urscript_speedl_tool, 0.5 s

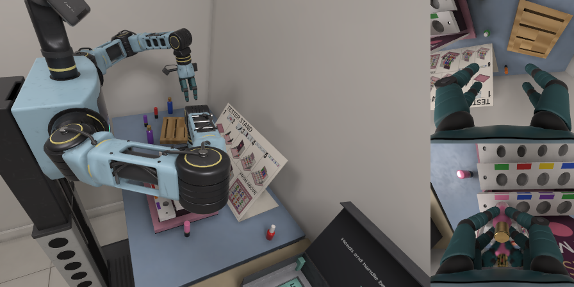R -21 576 586, 3 100 1, -38 0 93, 7, tips 19 -11 131, 19 12 130, -19 12 131, -19 -11 131. L -81 456 939, 15 99 4, -29 0 96, 74, tips 18 45 131, 19 -45 131, -19 -45 131, -19 46 131. Base. Camera 767, 4 61 79, 100 -7 0

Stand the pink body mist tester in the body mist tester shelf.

speedl(in_tool([-0.005, -0.001, 0.002, 0.00, 0.06, 0.00]), a=5) # right
rq_move(242) # right
set_thumb([0.000, 0.000, 0.000]) # right
set_index([0.000, 0.000, 0.000]) # right
set_middle([0.000, 0.000, 0.000]) # right
set_ring([0.000, 0.000, 0.000]) # right
speedl(in_tool([0.000, 0.000, 0.000, 0.00, 0.00, 0.00]), a=5) # left
rq_move(86) # left
set_thumb([0.000, 0.000, 0.000]) # left
set_index([0.000, 0.000, 0.000]) # left
set_middle([0.000, 0.000, 0.000]) # left
set_ring([0.000, 0.000, 0.000]) # left
set_base([0.000, 0.000, 0.000])
